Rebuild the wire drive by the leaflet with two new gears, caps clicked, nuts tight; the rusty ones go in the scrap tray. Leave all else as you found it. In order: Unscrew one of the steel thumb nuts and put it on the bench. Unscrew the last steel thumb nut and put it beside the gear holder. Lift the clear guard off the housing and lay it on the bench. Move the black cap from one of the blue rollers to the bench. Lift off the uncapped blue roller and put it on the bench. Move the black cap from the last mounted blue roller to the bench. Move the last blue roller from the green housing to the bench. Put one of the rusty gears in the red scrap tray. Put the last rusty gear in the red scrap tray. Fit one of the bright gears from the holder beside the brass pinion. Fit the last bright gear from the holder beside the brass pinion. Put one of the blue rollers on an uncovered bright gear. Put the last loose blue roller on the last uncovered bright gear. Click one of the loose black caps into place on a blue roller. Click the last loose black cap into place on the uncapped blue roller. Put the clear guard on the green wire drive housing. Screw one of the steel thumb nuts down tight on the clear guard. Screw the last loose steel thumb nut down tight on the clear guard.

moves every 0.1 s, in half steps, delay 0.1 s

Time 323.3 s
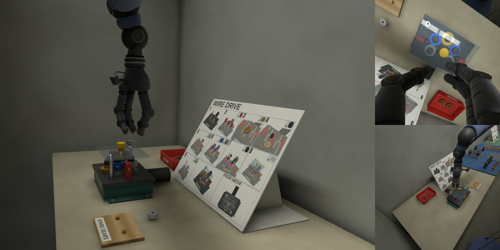C508 R464535477500600501418500558031t500472677i515526678m485526678e474418372

R529516419500440500500e486520414
R529518419499440498500
R526522421499440498500
R527524422497440499500
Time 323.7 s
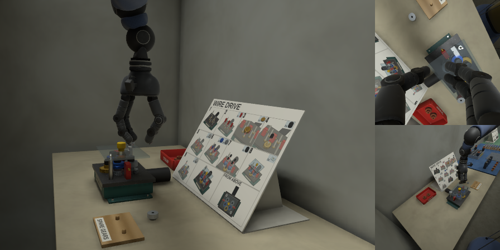C508 R470539460500600501401500517031t500472677i515526678m485526678e471423354

R528528424497440499500e487530428
R528530424499440498500e482532428
R526536425499440498500e483538425
R524540426500440500500e482542428
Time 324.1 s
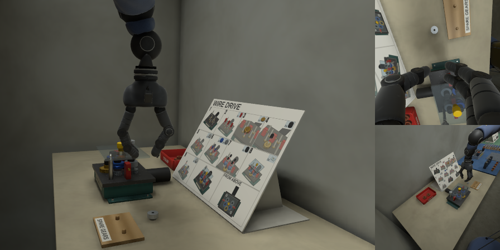C508 R476546444500600501404500473031t500472677i515526678m485526678e468430339

R524546431500440500500
R523552436499440498500
R518556448499442498500
R514558458499446498500e495538469
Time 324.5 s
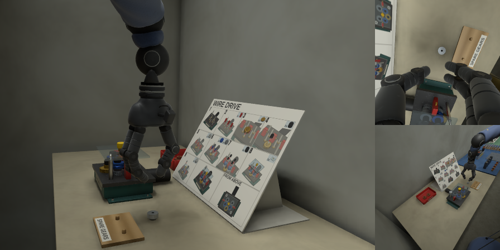C508 R481557429499600501424500435031t500472677i515526678m485526678e465439327

R508550473499458498500
R502538487499470498500
R498520496499484498500
hold
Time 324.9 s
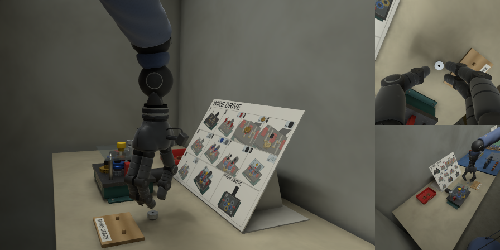C508 R483567424500600500445500416031t500472677i515526678m485526678e465443325

hold
hold
R498508501
R498520501
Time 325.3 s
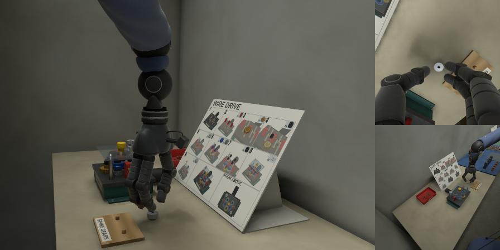C508 R483567424500600500446500416031t500472677i515526678m485526678e465444325

R498526501
R498522501e505528493
R496518502e505532493
R498512501e503532489
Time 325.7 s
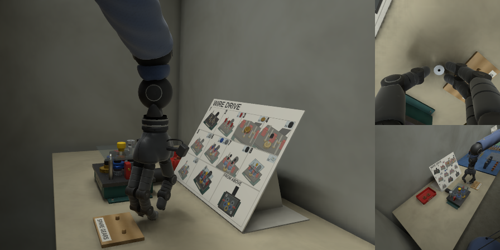C508 R483573424500600500446500416031t500472677i515526678m485526678e467448325

R498504501
hold
hold
Rt500504500i500495500m500495500
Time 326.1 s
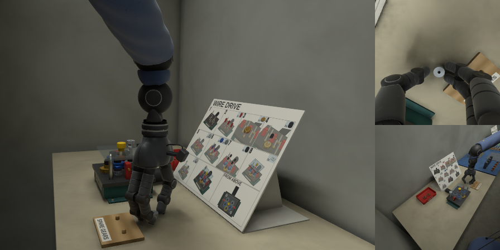C508 R483574424500600500446500416031t500472677i515526678m485526678e467450325

Rt500511500
R498498501t500507500i500494500m500494500
Rt500505500i500494500m500494500
Rt500501500i500494500m500494500
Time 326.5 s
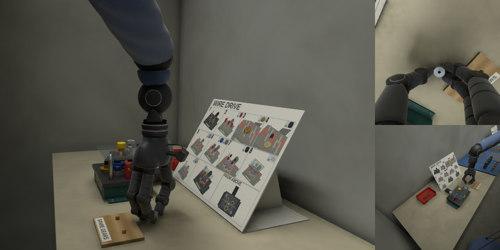C508 R483574424500600500446500416017t500480677i515519679m485519679e467450325

Rt500504499i500498499m500498499
Rt500508497i500496498m500496498
Rt500513495i500493497m500493497
Ri500492497m500492497
Rt500512496i500491497m500491497
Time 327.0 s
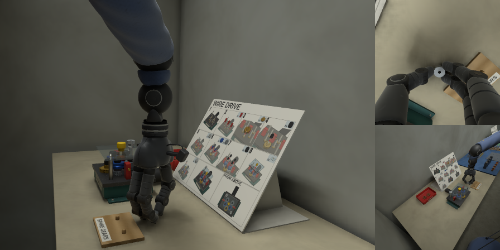C508 R483575424500600500446500416014t500482676i515519678m485519678e467450325

Rt500511496
hold
hold
R496484502500496500500
R495468503500488500500
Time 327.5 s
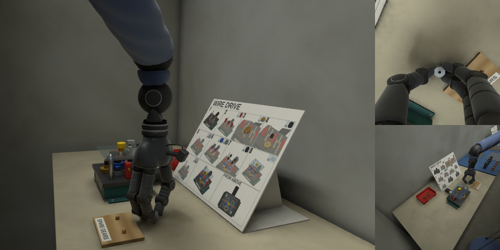C508 R483574424500600500447500415014t500482676i515519678m485519678e467450325

R486452512500464500500
R475442525500440500500e497468511
R460438535500422500500e500460521
R453434543500412500500e501456527
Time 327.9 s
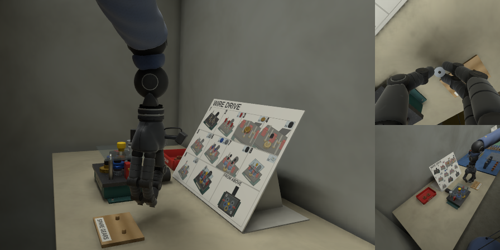C508 R479563428500600501483501401014t500482676i515519678m485519678e466443327

R447436546498406501500e503456532
R447438549498406501500e505454538
R446440551499406503500e504454541
R444442552499404503500e504454541
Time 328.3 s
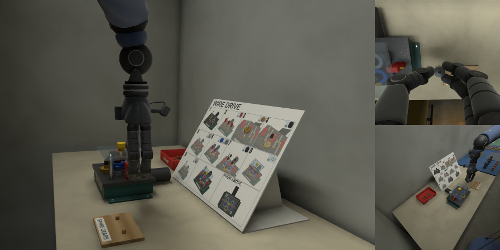C508 R468550438500600500549500413014t500482676i515519678m485519678e467432336

R442444553499404503500e502454546
R440448554501406502500e499454550
R440456557501408502500e502458551
R440464554501414502500e504464554
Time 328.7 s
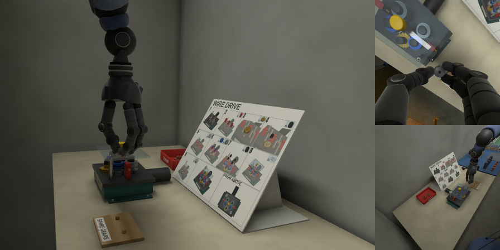C508 R456540450501600500594499465014t500482676i515519678m485519678e468421348

R453486543499430503500e508480545
R469504528499450503500e510498531
R483512516501472502500e508510511
R492510506501488502500
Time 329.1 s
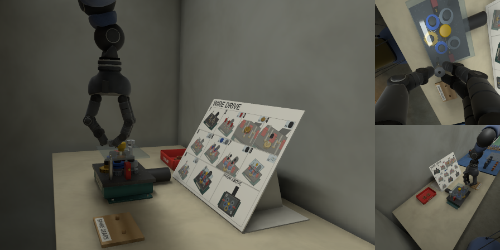C508 R449539456500600499600500503014t500482676i515519678m485519678e470417357

hold
hold
hold
hold
R498508501
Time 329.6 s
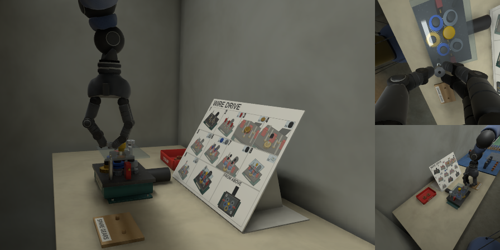C508 R449540456499600500600501505014t500482676i515519678m485519678e470418357

R497516499
R497518499
R496512500
R496510502
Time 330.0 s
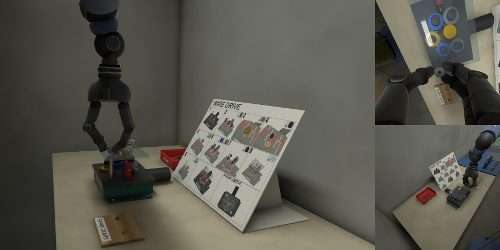C508 R449544456499600500600501505014t500482676i515519678m485519678e471420358

R496508502
hold
R497500499
hold
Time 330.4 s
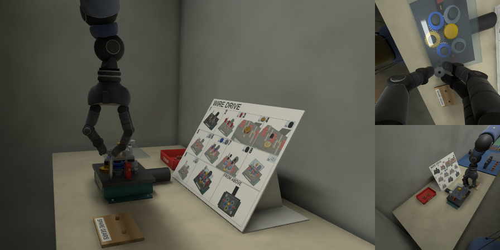C508 R449545456499600500600501505014t500482676i515519678m485519678e472421359

hold
R498500501
R499502503
R498502501
R498500501
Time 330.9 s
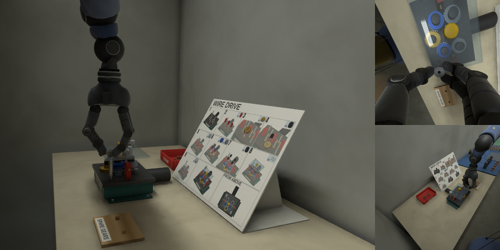C508 R449546456499600500600501505014t500482676i515518678m485518678e472422359

hold
hold
R498500501502510499500
R499500503502526499500e498502496
R499500503500556500500
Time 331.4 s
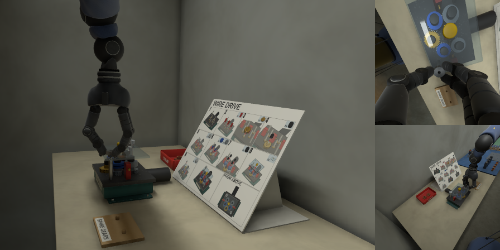C508 R449546456500600500600501496014t500482676i515518678m485518678e472422358

R497500504500582500500
R499500503500596500500e502510495
R499500503499600498500
R499500503499600498500
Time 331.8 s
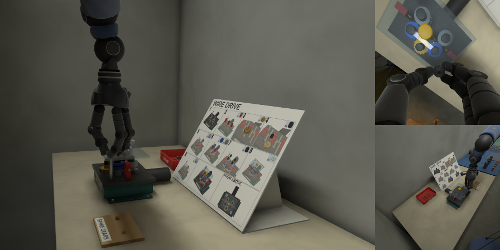C508 R449546457500600500578500438014t500482676i515518678m485518678e473422359

R499500503500600500500e502510492
R501500502500600500500
R501500502499598498500e503506494
R500500500499598498500
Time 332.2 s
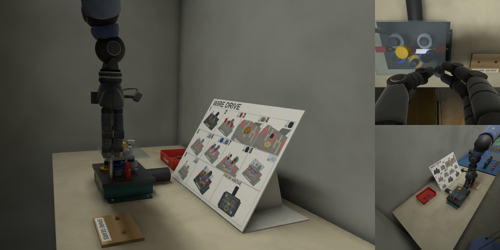C508 R450546457500600500517500401014t500482676i515518678m485518678e473423359

R500500500500598500500e501508493
R500500500502598499500
R499500498501598497500e501508493
R499500498499598498500
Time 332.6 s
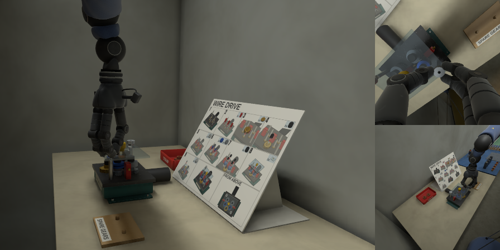C508 R451546457500600501448501414014t500482677i515518678m485518678e473424358

R497500499500598500500e502508495
R497500499500598500500
R497500499500600500500e502508495
R497500499500600500500
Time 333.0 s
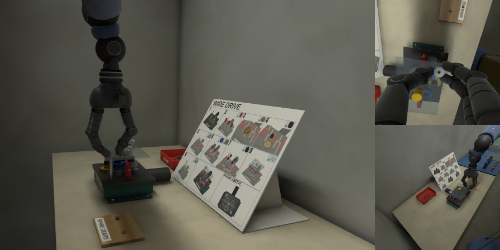C508 R451546457500600500408500460014t500482676i515518678m485518678e473424358

R496500497500598500500e501508493
R495500498500598500500
R495500498500600500500e500508496
R495500498500600500500
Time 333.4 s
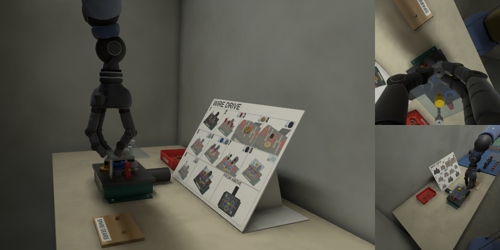C508 R451546456500600500408500539014t500482677i515518678m485518678e474425357

R496500500500600500500e501508493
R494500501499600498500
R494500501499600498500
R494500501500598500500e501510493
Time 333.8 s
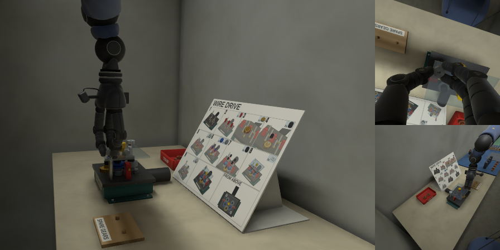C508 R450546456500600499456501590014t500481677i515518678m485518678e474426358

R494500501502598499500
R495500503502598499500e500506496
R495500503500600500500
R495500503500600500500t500507498i500496499m500496499
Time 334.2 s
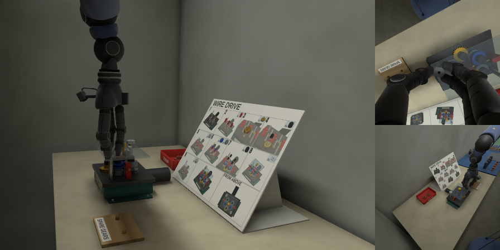C508 R450546455500600500525500597014t500481677i515518678m485518678e474426357

R496500505500600500500t500501500i500499500m500499500e502510495
R496500505500586500500t500499500i500501500m500501500
Rt500498500i500503500m500503500
R496500502500500500500t500497499i500504500m500504500
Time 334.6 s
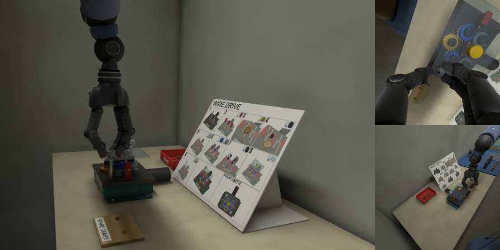C508 R449546456500600499573501568018t500479677i515519678m485519678e474427358

R497498499500452500500e500502491
R499498498500420500500i500501500m500501500
R500496500500406500500t500499500e498500492
R500498500500402500500
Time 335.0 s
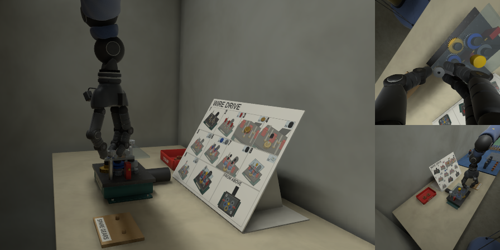C508 R450546456500600499532501595023t500477676i515522678m485522678e474426357

R499496503500404500500i500501500e498500492
R499498503500404500500
R499498503500402500500e499500494
R498498501500402500500
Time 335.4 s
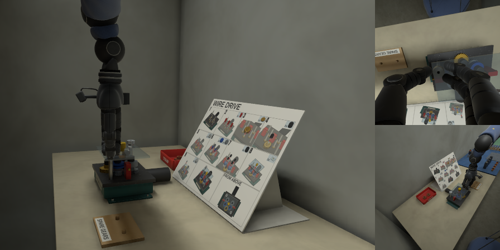C508 R450546456500600500463500593023t500477676i515522678m485522678e474426357

R499496503500404500500e499500494
R499498503500404500500
R499498503500404500500e498500496
R499498503500404500500
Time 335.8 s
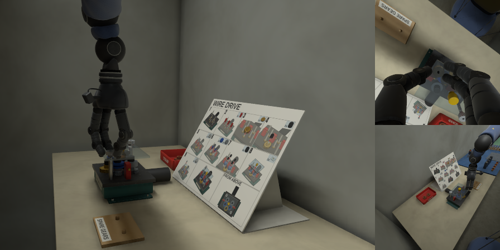C508 R451546456500600500411500546023t500477676i515523678m485522678e474425357

R499496503500404500500e497498495
R497496504500404500500
R497496504500404500500
R496498505500404500500e499500498
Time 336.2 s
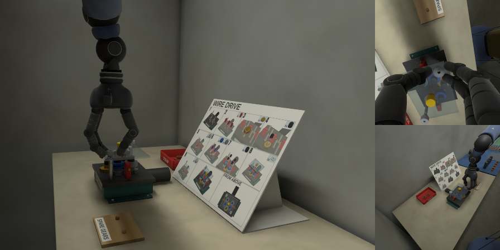C508 R451546457500600500403500478023t500477676i515523678m485522678e474425358

R496498502500404500500
R495496503500404500500
R495496503500404500500e500500496
R495498503500404500500
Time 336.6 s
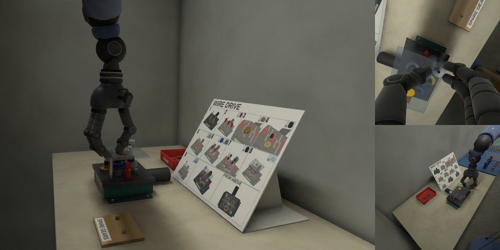C508 R450546457500600500440500420023t500477676i515523678m485522678e473424358

R495498503500402500500e498498496
R496498502500404500500
R496496500500404500500e498500492
R496496500500402500500
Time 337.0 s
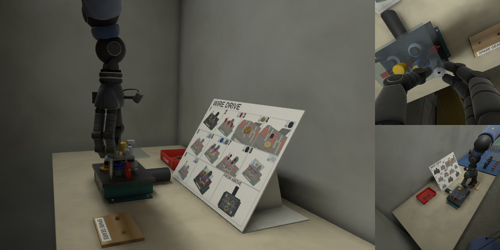C508 R450546457500600500507500400023t500477676i515523678m485522678e473423359

R494498501500404500500e499500494
R494498501500402500500
R495498498500404500500e498500492
R496498497500404500500
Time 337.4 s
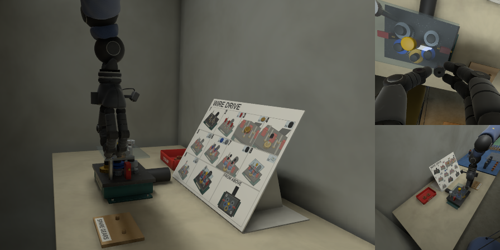C508 R449546457500600500570500429023t500477676i515523678m485522678e473422359

R496496497500404500500e498500492
R496498497500404500500
R497498499500404500500e498500492
R497498499498410501500t500504500i500496500m500496500
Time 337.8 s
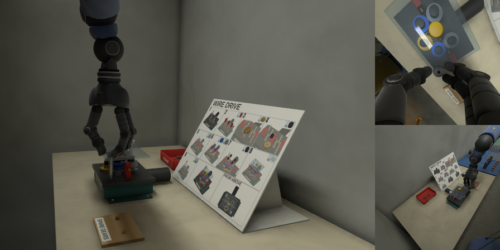C508 R449546456500600500600500491023t500477676i515523678m485522678e472422359

R497496499498436501500i500495500m500495500
R496496502500464500500t500504500i500495500m500495500
R498498501500486500500t500501500i500499500m500499500
Rt500504499i500498499m500497499
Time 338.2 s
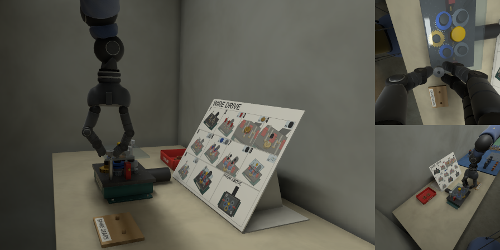C508 R449546456500600500597500523017t500479677i515519678m485519678e472422359

Rt500508497i500495498m500495498
Rm500495498
R496498500500502500500t500509497i500494498m500494498
R496496502500510500500m500494498
R498496501500524500500m500493498e498502492
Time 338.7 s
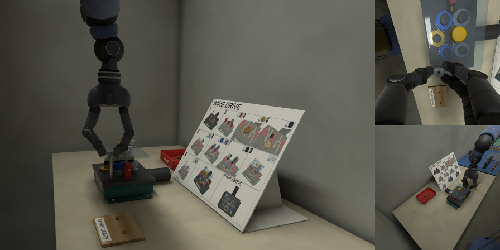C508 R449546456500600500598501522015t500481676i515518678m485518678e473422359

R496498502500554500500
R497498504500582500500t500509496e501504493
R497498504499594498500t500510496i500493498m500491497
R497496504499596498500t500511496
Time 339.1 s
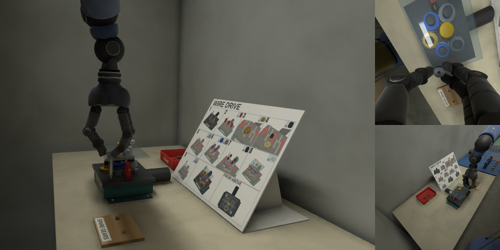C508 R449546457499600500597501478015t500481676i515517678m485518678e473421359

R499498503502596499500e499510489
R499498503502598499500
R498496501499598498500
R499498503500598500500e502508495
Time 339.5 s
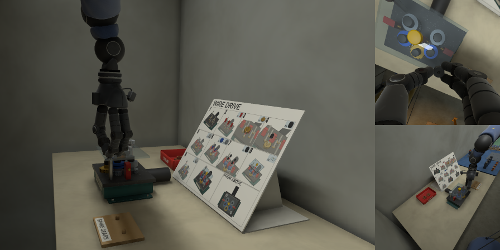C508 R450546457500600500560501420014t500481676i515517678m485518678e473423359

R499498503500596500500
R498496501500596500500
R498498501499596498500e503508494
R500498500499598498500
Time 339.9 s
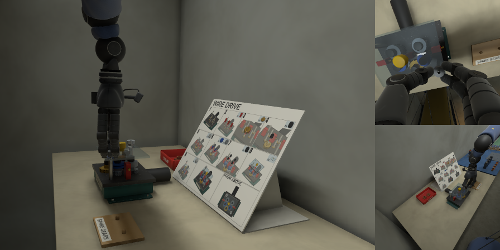C508 R450546457499600500493500400014t500481676i515517678m485518678e473424359

R498496501499596498500e501504493
R497498499502598499500
R497498499502596499500e498506492
R497498499500596500500
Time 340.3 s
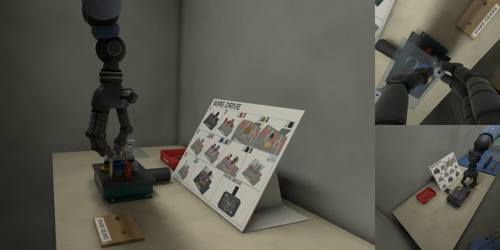C508 R451546457500600501430501429014t500481676i515517678m485518678e473424358

R497496499500596500500e499504494
R497498499500598500500
R497498499500598500500e501508493
R497498499500596500500
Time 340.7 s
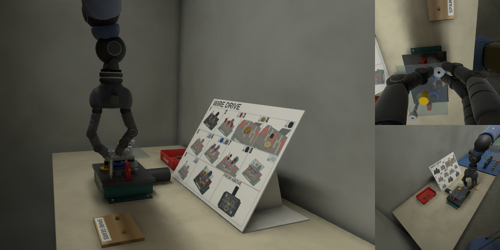C508 R451546456500600500400500492014t500481676i515517678m485518678e473425357

R496496500499596498500e502506495
R496498500499596498500
R496498500500596500500e501506493
R496496500500598500500
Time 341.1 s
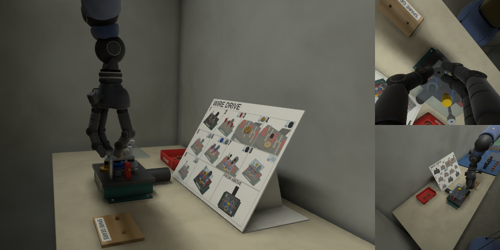C508 R451546456501600500418501558014t500481676i515517678m485518678e474425357

R496498500500598500500e501506493
R496498500500596500500
R496496500500596500500e499508494
R494498501499598498500
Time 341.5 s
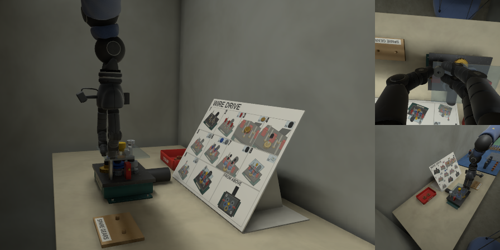C508 R450546456500600500476500597014t500481676i515517678m485518678e474426357

R495498503499596498500e503506496
R495498503500596500500t500508497i500495498m500493498
R496498502502598499500t500502499i500499499m500498499e500506491
R496498502500596500500t500499500i500501500m500501500
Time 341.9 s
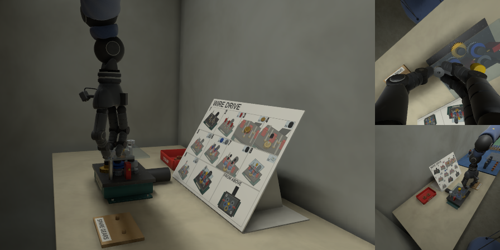C508 R450546456500600500544501590014t500481676i515517678m485518678e474426357

R496496502500562500500t500498500i500503500m500502500
R496498502500518500500t500497500i500504500m500503500
R497498499500468500500i500503500e496500493
R499498498500428500500m500502500
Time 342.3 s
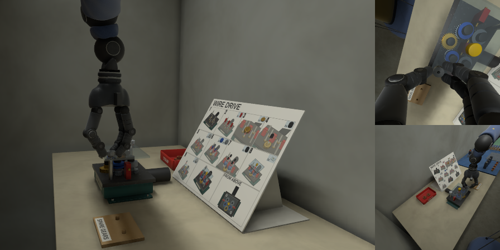C508 R449546456499600500571501570021t500478677i515521678m485521678e474426357

R500496500500408500500i500501500
R498496501500404500500e499502494
R498498501500404500500
R501498502500404500500e497498495
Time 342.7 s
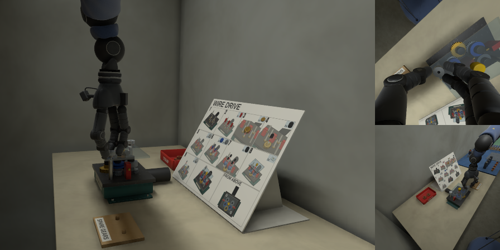C508 R450546456500600500513500599023t500477677i515522678m485522678e474426357

R501498502500402500500
R499496503500404500500
R498498501500404500500e500502496
R499498503500404500500
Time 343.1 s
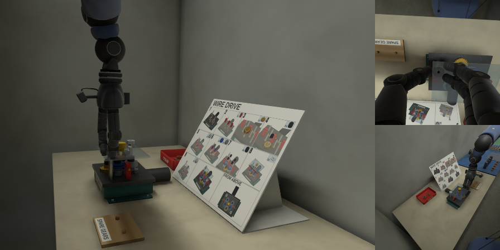C508 R450546456500600500445500584023t500477677i515522678m485522678e474426357

R499496503500404500500e497498495
R499498503500402500500
R497498504500404500500e498500496
R497498504500404500500
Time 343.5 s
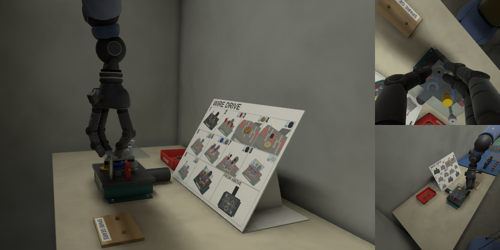C508 R451546456500600500404500528023t500477677i515522678m485522678e474425357

R497496504500402500500
R497496504500404500500e500500496
R496498502500404500500
R495498503500404500500e498498496
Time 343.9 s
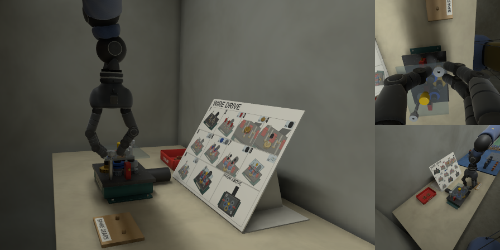C508 R451546457500600500409500459023t500477677i515522678m485522678e474424358

R495498503500404500500
R495496503502404499500e496500497
R495496503502404499500
R496496502500404500500e500500496
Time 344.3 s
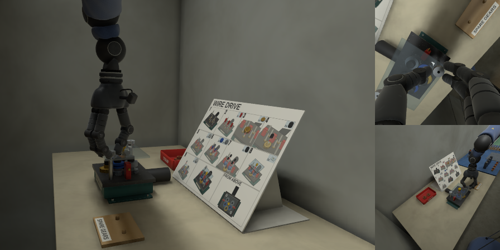C508 R450546457500600500457500410023t500477677i515522678m485522678e473423358

R496498500500404500500
R494498501500404500500e498500496
R494498501500402500500
R496496500500404500500e497500495
